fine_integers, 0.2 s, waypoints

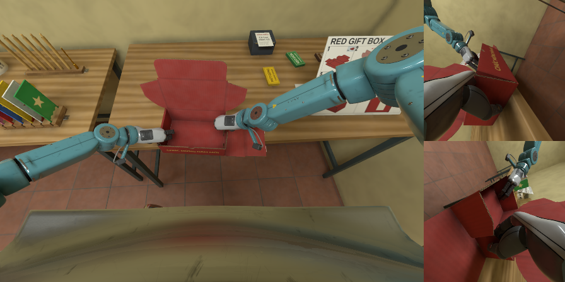R 482 -56 44, 44 -4 -89, 11 99 1, 0, tips 13 41 123, 23 53 126, 5 53 125. L 456 182 21, 52 -17 -84, -2 98 -20, 7, tips 12 -37 123, 20 -58 123, 4 -60 125. Base. Head -1 62. Camera 107 -2 633, 47 0 -88, -1 -100 0
48232,-5578,4381,1540,26741,-248,0,1314,4104,12294,2253,5307,12567,486,5272,12461,45613,18167,2066,-929,25885,-2582,749,1250,-3652,12331,2017,-5773,12307,368,-6028,12457,0,0,0,-106,10866

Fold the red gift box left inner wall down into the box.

48526,-5583,4228,1487,26860,-304,0,2053,6972,10869,1952,3806,11867,505,3755,11542,45346,18148,2061,-670,25701,-2599,0,1853,-6640,11017,1992,-4507,11797,450,-4960,12060,8,0,1,-82,10857
